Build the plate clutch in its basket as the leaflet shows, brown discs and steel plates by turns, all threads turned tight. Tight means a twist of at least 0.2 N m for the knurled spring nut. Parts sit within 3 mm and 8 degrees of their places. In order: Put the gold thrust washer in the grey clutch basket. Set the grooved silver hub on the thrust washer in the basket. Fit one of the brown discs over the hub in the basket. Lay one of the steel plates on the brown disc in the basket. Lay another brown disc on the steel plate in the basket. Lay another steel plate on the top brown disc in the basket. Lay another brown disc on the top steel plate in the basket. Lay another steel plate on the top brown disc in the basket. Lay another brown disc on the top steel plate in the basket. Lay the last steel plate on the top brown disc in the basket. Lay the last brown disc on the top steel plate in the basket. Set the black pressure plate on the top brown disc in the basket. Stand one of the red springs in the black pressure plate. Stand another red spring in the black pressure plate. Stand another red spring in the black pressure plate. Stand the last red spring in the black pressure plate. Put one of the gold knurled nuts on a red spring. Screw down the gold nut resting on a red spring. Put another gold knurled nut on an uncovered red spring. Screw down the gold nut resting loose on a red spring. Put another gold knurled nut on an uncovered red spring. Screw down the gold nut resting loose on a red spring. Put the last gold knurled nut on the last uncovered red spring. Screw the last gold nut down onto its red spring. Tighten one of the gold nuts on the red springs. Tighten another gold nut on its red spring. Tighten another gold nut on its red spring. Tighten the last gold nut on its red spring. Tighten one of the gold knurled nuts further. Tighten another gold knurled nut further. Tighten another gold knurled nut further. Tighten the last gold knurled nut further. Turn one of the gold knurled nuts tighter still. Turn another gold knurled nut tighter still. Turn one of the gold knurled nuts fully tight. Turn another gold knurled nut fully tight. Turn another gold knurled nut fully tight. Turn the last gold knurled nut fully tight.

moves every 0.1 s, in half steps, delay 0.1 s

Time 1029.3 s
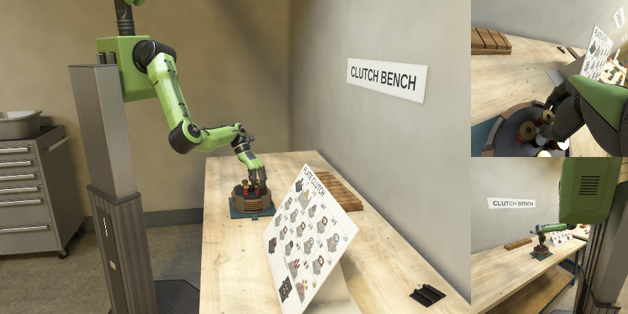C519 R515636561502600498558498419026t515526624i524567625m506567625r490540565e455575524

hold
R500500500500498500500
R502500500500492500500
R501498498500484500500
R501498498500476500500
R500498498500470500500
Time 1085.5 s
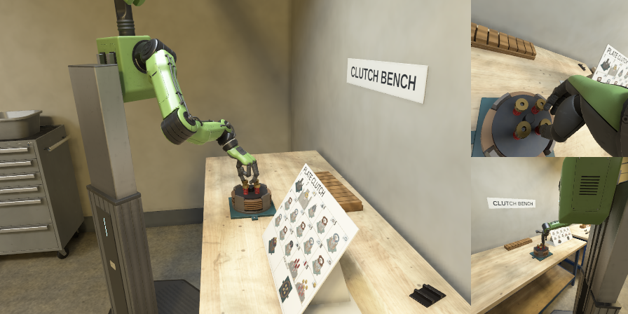C519 R505630561500600500585500448027t515526624i523568626m506568625r490540565e453562510

hold
hold
hold
R498512499500500502500
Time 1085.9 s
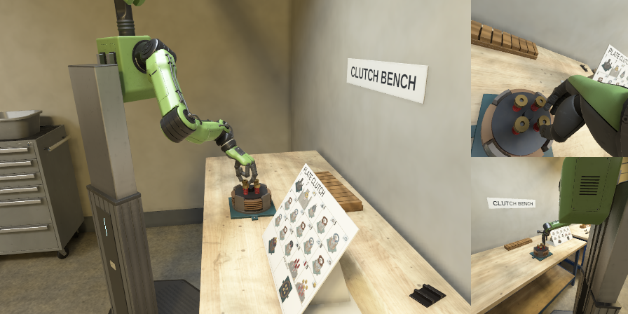C519 R504630561500600501586500450027t515526624i523568626m506568625r490540566e453560508

R497522495501500504500
R497526495501500504500
R500524498501500504500
R500514500
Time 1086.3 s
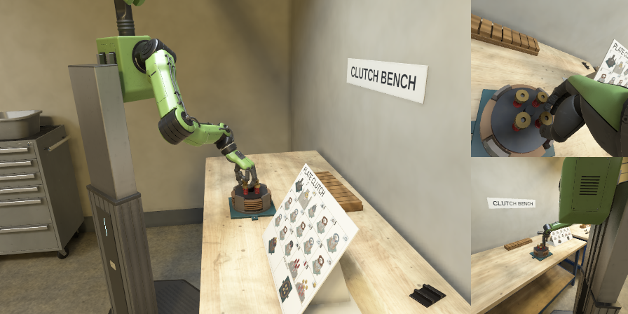C519 R503635560497600501586503449027t515526624i523568626m506568625r490540566e451562509

hold
hold
Rt500503500i500495499m500496500
Rt500510500i500494499m500490500
Ri500495500m500495500
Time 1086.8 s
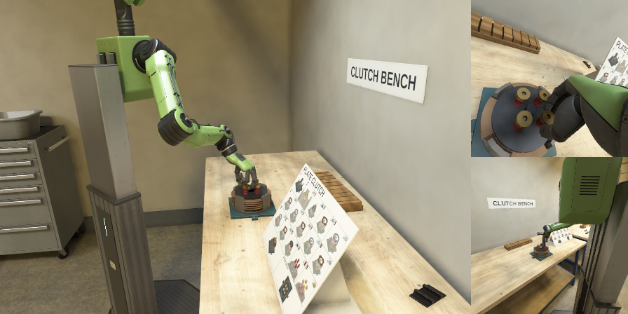C519 R503636560497600501586503450025t515526624i523567626m506567625r490540566e450563510

Rt500499500i500499500m500500499
Rt502513496i499493498m500494497r500500499
R500502500t503527489i498486495m499486494r500500497
Rt504531487i498484494m499484493
R500500500500508500500r500500497
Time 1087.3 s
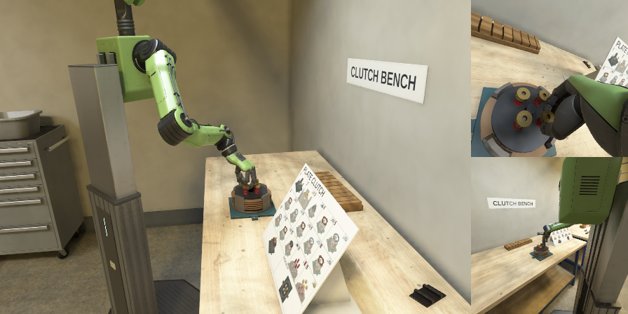C519 R503636560497600501586503450018t515530624i524564625m506563625r490540564e450563510

R500500500500516500500t505533485i497483494m500484493r500500497
R500500502500522500500t505534484m500484492
R500500502500524498500i497482493r500500497
R500500500500526498500i497482493
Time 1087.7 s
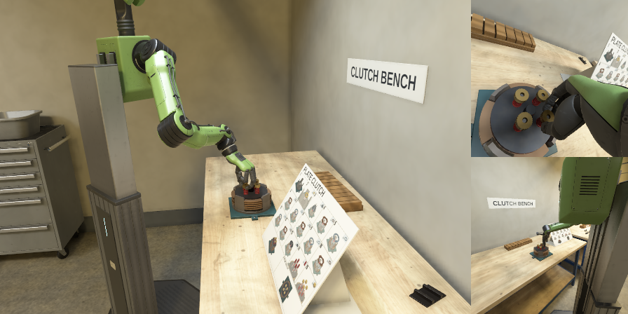C519 R503636560497600501581503442016t513531624i524563625m505562625r490540561e449566512

R500500500500526498500r500501497
R500500500500522500500t508534484
R500500500498516500500
R500500500500510500500t510534484r500501499
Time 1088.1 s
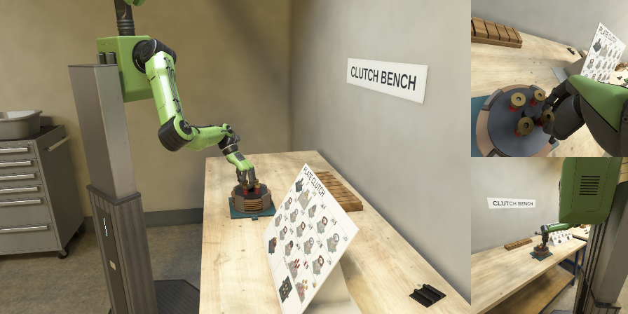C519 R503636560499600502570502429015t511532623i526562625m505562624r490541557e449570515

hold
Rt511534484r500501499
hold
Rt512534483i495482492
R502500501500506500500
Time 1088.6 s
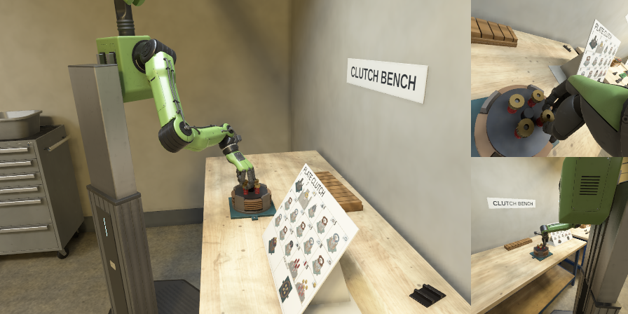C519 R503636560499600502567502426015t511532623i525563625m505561624r490543556e449571516

R502500501498512500500
R502500501498516500500
R502500501500518498500
R502500501500516498500t513535483m500486493
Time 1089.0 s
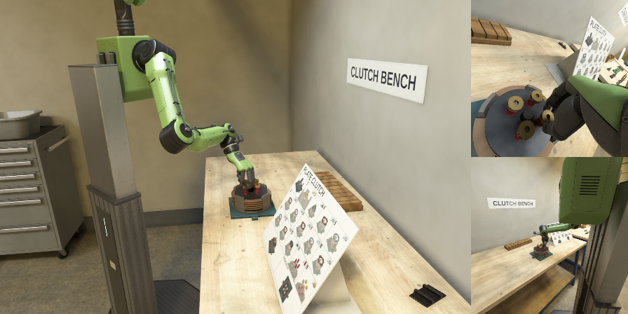C519 R503636560499600501560501420016t512531623i523563625m505561624r490543556e449573518

R502500501500512498500
R504500501500508500500
R504500501
hold
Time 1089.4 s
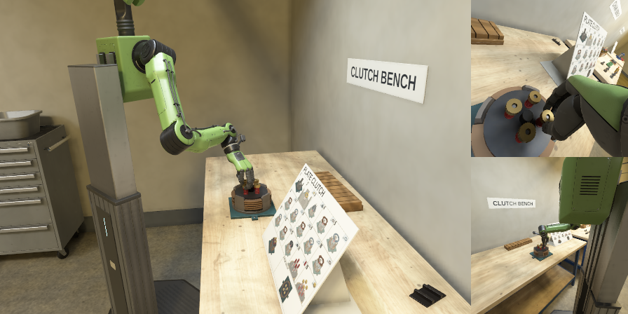C519 R503636560500600500554501416016t512531623i523563625m506561624r490543556e449574520

hold
R502500500500500500500
hold
Rt514535482
hold
Rt508523491i498488496m499491496
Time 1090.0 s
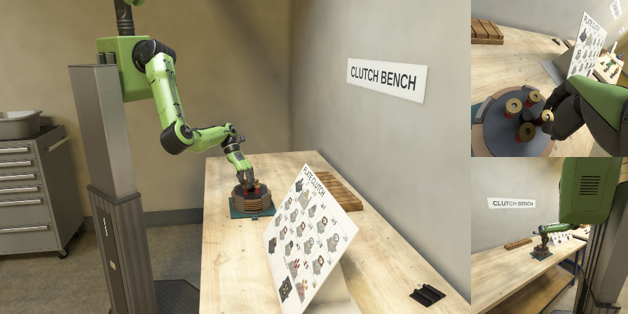C519 R503636560500600500555500416016t514531623i523563625m506561624r490543556e449574520

Rt500504499i500498499m500499499
Rt498499500i500501500m500502500
Rt499498500i500502500m501503500
Rt500498500i500504500m500504500
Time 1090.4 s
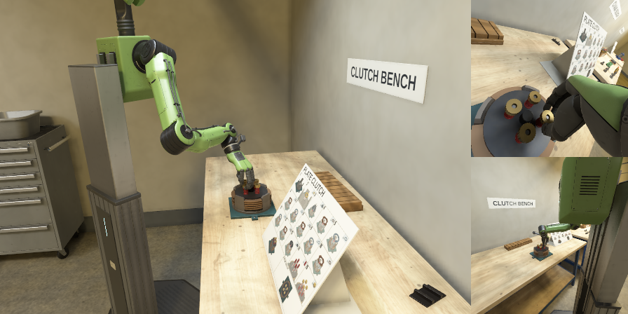C519 R503636560500600500555500416020t512529624i523565625m506562624r490543556e449574520

Rt501498500
Ri500501500
Ri500498500
hold
Ri500498500
hold
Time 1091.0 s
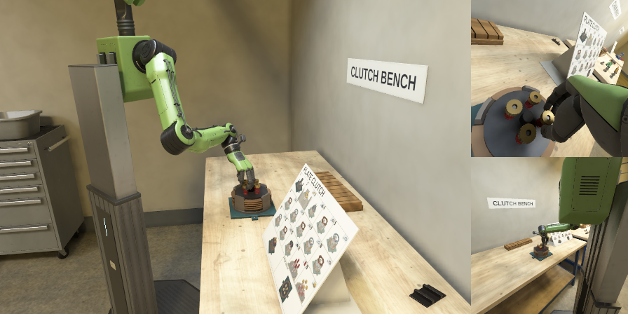C519 R503636560500600500554500416025t512526624i523566625m506566624r490543556e449574521

hold
Rt501499500i500501500r500498504
R500500498t502499501m500501501r500499505
Ri500502501r500499505
Rm500501501r500499506
Rt501501500r500499505
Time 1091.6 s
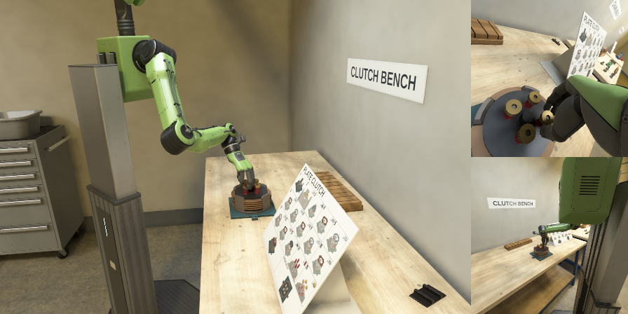C519 R503636560500600500554500416026t514525624i523566625m506567625r490541561e449574520

Rm500501500
hold
R502498501500494500500
R502498501500486500500
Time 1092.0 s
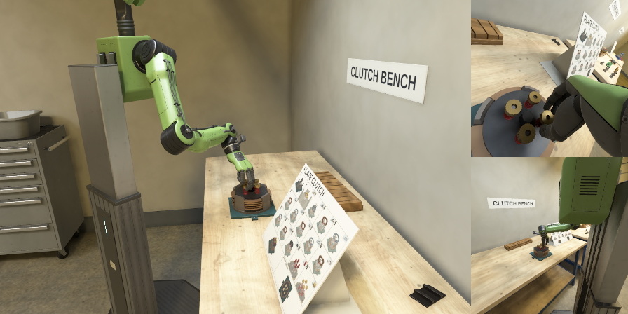C519 R503636560500600500555500416027t515526625i523567626m506568625r490540565e449574520

R500498502502478501500
R500498502502472501500
R500498500500468502500
R500500500500466502500
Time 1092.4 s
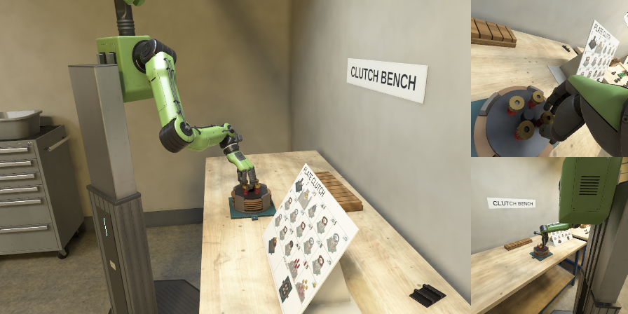C519 R504636560499600501568502427027t515526624i523567626m506568625r490540566e449571517

R498500500502466501500
R498500500502468501500
R498500500500476500500
R500500500500484500500
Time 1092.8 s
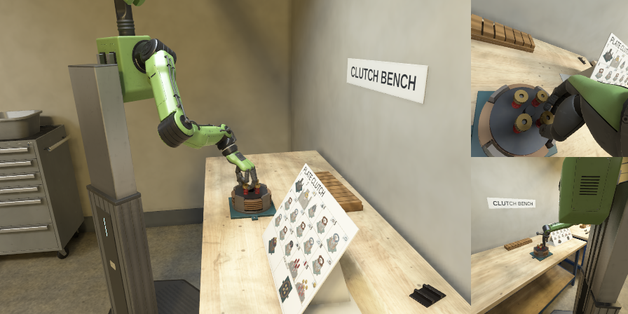C519 R504636560497600501583503445027t515526624i523567626m506568625r490540566e450565511

R500500502500490500500
hold
hold
Rt500503500i500496500m500498500
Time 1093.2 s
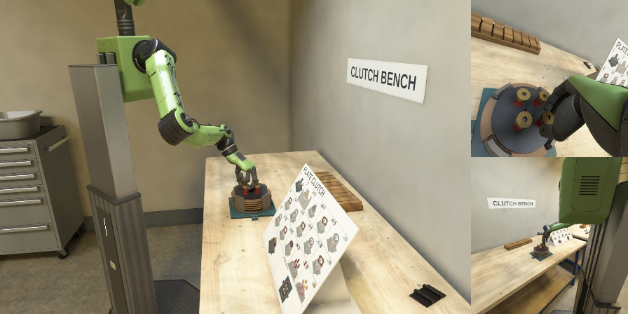C519 R504636560497600501587503450027t515526624i523567626m506568625r490540566e451563509

Rt500505500i500494500m500495500
Rt500505500i500494500
Rt500500499m500495500
Rt500503499m500499500
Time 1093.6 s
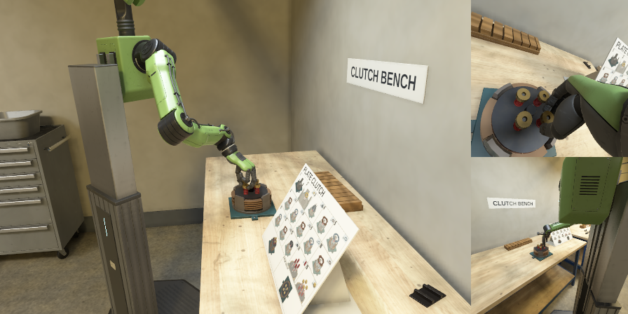C519 R504636560497600501586503450021t515527624i524563626m506563626r490540566e451563509

Rt501515496i499492497m500495497r500500499
Rt502525492i498487495m500490495r500500497
Rt503530489i498485494m500488494
Rr500500497
R500500500500506500500m499489495r500500497
R500498500500510500500
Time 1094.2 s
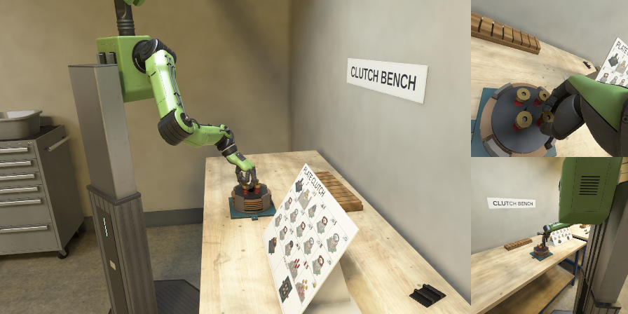C519 R504636560497600501586503450017t515530624i524561625m507562624r490540562e450563509

R500498500500512500500r500500497
R500500500500512500500
R500500500500508500500r500501497
hold
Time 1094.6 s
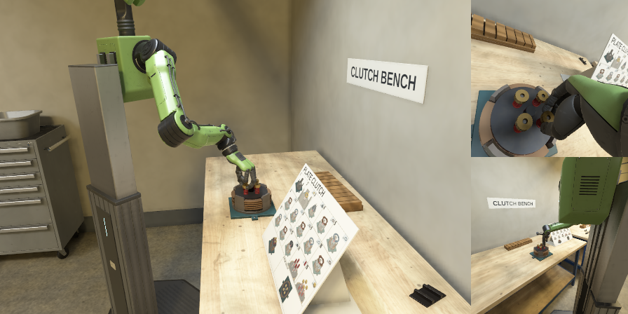C519 R504636560498600501582503443017t514530624i525561625m506562624r490540559e450565511

hold
R500498498500506500500t505528489r500501499
R500500498500512500500
R498500499500514500500
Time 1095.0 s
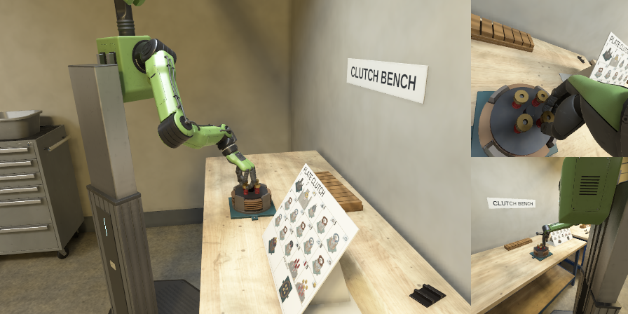C519 R504636560498600501581503441017t514530624i525561625m506562624r490542557e450566512

R498500499500512500500i496485495r500501499
hold
hold
R497500497500506500500
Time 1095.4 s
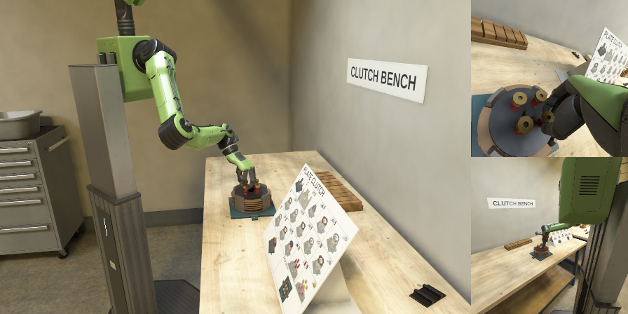C519 R504636560498600502576502435017t513530624i524561626m506562624r490543556e449568513

R497500495500512500500t507528489
R497500495498514500500
R497500495498514500500
hold
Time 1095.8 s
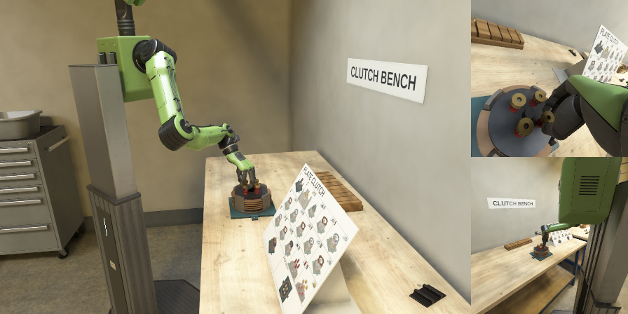C519 R504636560499600502572502431017t513530624i524561626m506562624r490543555e449569515

Rt509528489
hold
hold
R497502495500508500500
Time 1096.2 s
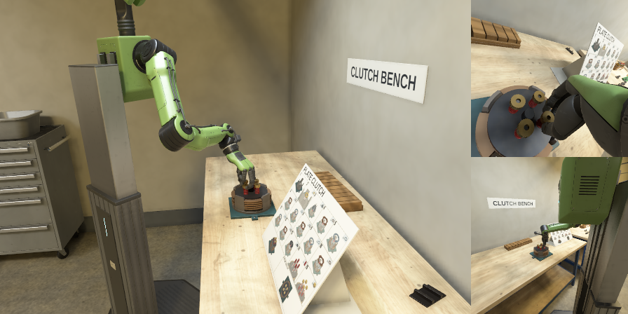C519 R504636560499600501570502428017t513530624i524561626m506562624r490543555e449570515

R494502493500514500500
R494502493498514500500
R494502493498514500500t510528489i497484494
hold
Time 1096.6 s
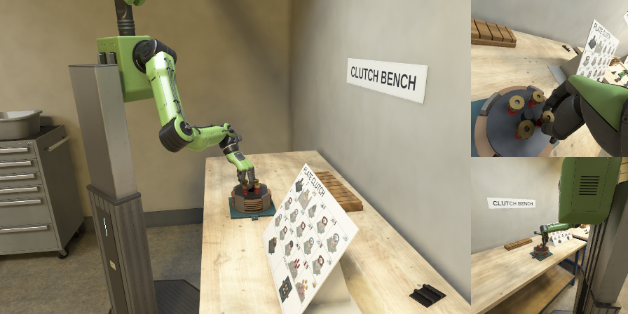C519 R503636560499600501565501424017t513530624i524561626m506562624r490543555e449571517

hold
R496502493498508500500
R496502493498512500500
R495502495498514500500
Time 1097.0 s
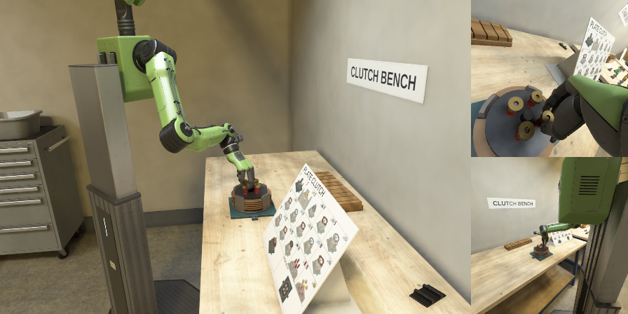C519 R503636560500600501561501421017t514530624i524561626m506562624r490543555e449572518

R495502495498514500500
hold
hold
R497502495500508500500
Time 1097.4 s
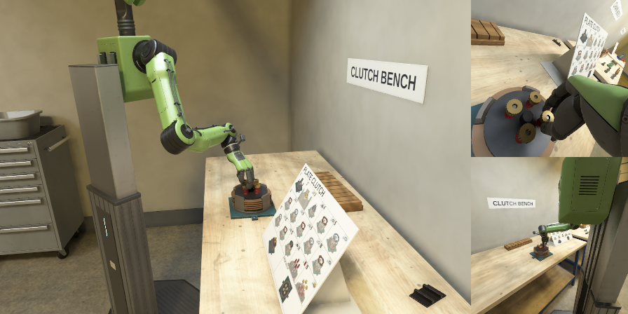C519 R503636560500600501555500417017t514530624i524562626m506562624r490543555e449574520

R497504495498514499500i497483493m500490496
R497504495498516500500
R497504495498514500500
R497502495498510500500t510529488
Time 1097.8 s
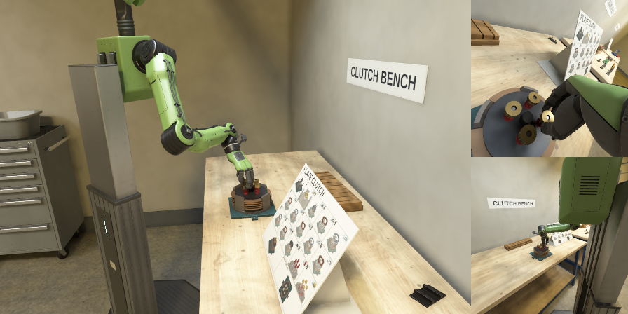C519 R503636560501600500550500413017t514530624i525561626m506562624r490543555e449575521

hold
hold
R497504495500508500500
R499504494500512498500t512529488i495483493
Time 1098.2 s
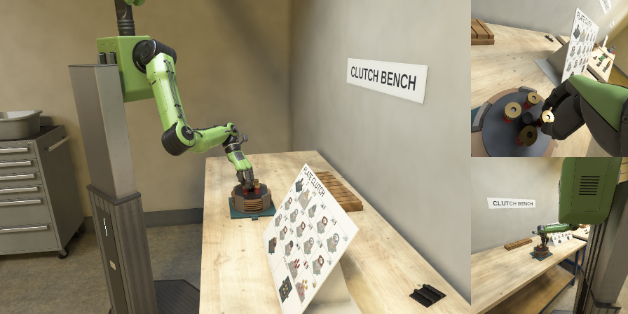C519 R503636560501600500547499412016t513530624i525561626m506562624r490543555e449576522

R499504494498514499500
R499504494498514500500
R501502498498510500500m500494498
hold
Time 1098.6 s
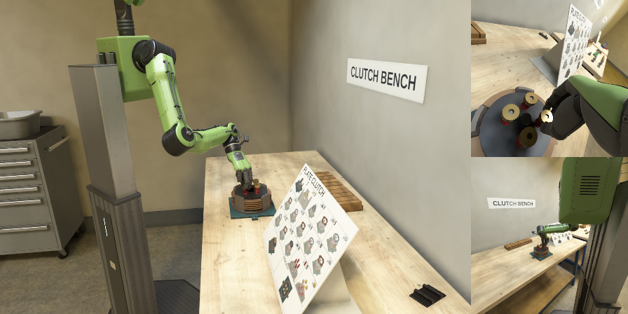C519 R503636560502600499539498408016t515530624i523563626m506559623r490543555e449577524

R503504497
hold
hold
hold
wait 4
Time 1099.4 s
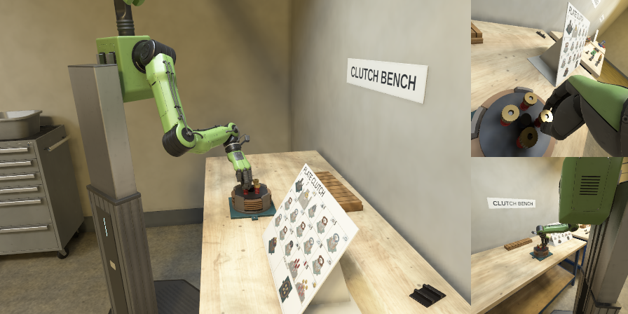C519 R503636560501600498538498407016t515530624i523563626m506559624r490543555e449578525

hold
R502500500500500500500
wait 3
Rt506518495i498488496m500497499
Rt501503500i500498500m500499500
Rt500499500i500501500m500501500
Rt501498500i500503500m500503500
Rt501497500i500504500m500504500
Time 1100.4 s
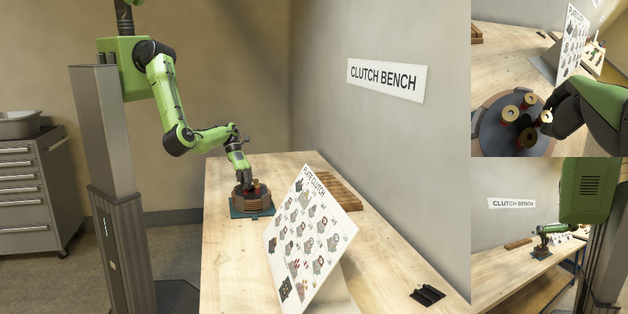C519 R503636560501600498538498408019t514528625i523564626m506560624r490543555e449578525

Ri500504500m500504500
Rt501498499
hold
Rm500501500r500500501
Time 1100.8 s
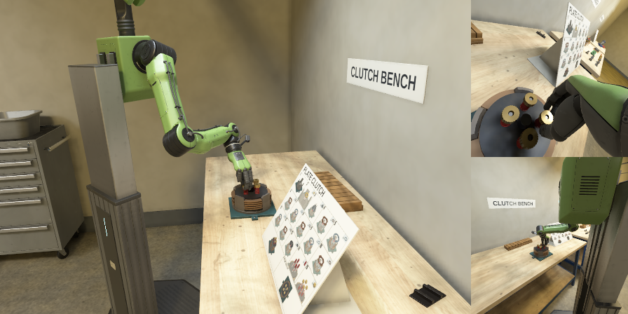C519 R503636560501600498538498407026t515525624i523569626m506564624r490543555e449578525

Rt500501500i500499499m500502500r500499505
Rt500501501m500502501r500499506
Rm500502501r500499505
Rr500499505
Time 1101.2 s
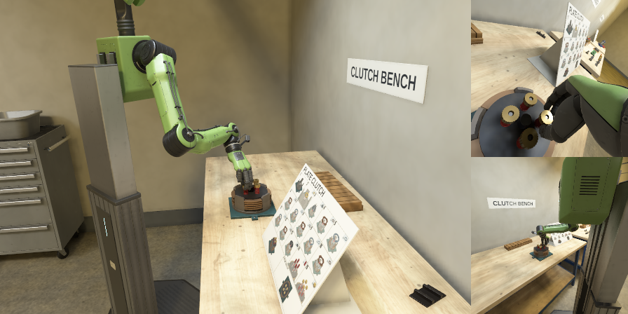C519 R503636560501600498538498407027t515525624i523568625m506566624r490542560e449578525

Rr500499504
Rr500499503
hold
hold
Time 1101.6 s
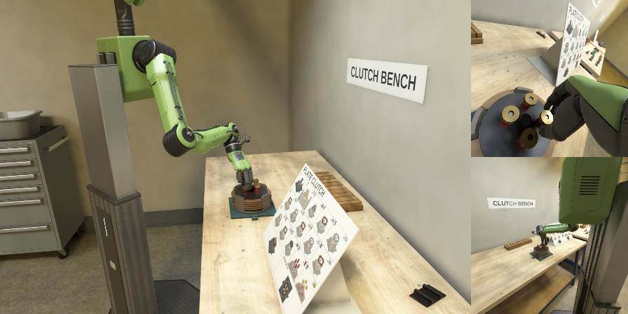C519 R503636560501600498538498407027t515526625i523568625m506567625r490540565e449578525

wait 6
R502502500500492500500
R504502499502482501500
R504502499502472501500
R504500501502468501500
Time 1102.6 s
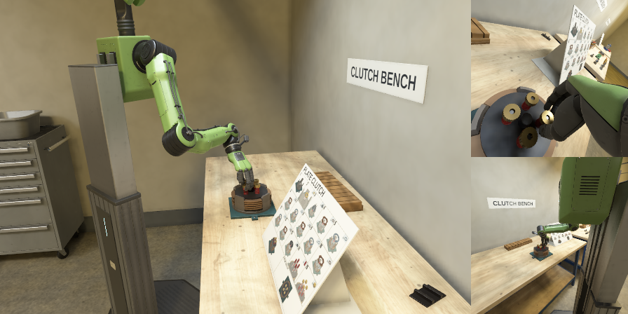C519 R503636560501600499546499411027t515525625i523568625m506567625r490540565e449577524

R502500501502464501500
R500500502502462501500
R500500502502462501500t499501499
R500500502500464502500
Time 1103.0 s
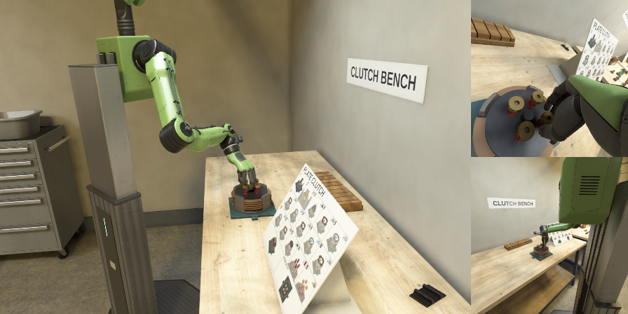C519 R504636560499600501567502426027t515525625i523568625m506567625r490540565e449572517

R500500502500464502500t500501500
R500500502500468502500
R500500502502474500500
R499500502502482500500
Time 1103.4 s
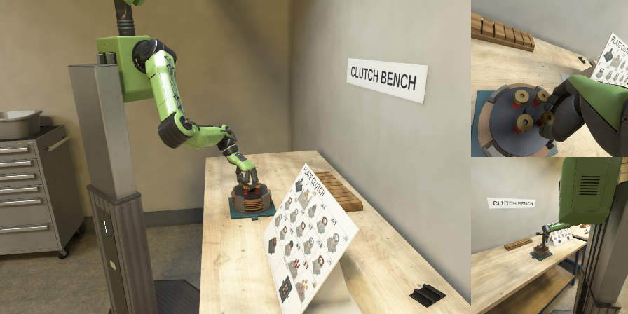C519 R504636560497600501583503444027t515525624i523568625m506567625r490540565e450566512

R499500504i501500500
R501500506500496500500
hold
Rt500506500i501493500m500495500r500500501
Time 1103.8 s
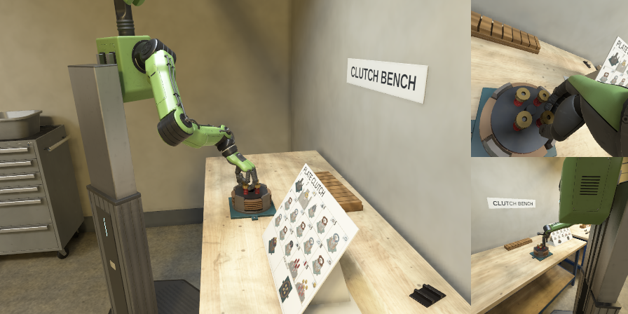C519 R504636560497600501586503450027t515526625i523568625m506567625r490540565e450563510

Ri501490500
Rt500501500i501496500m500495500
Rt501503499m500499500
R500500500t503520494i498494498m500492497r500500498
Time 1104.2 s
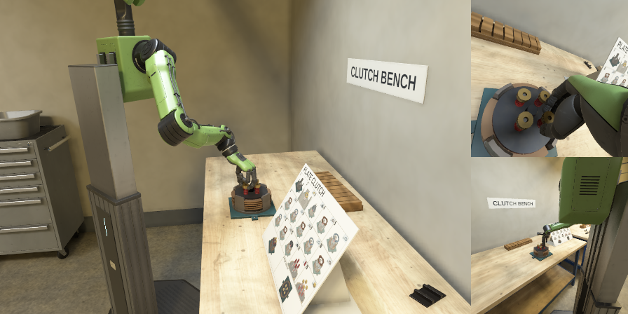C519 R504636560497600501587503450021t514527625i524562625m506564626r490540566e450563510

Rt505536486i497486495m499485493r500500497
Rt506544477i497480491m499479489r500500497
Rr500500497
Rt505543478i497480492m498478489r500500497
Ri495482493r500500497
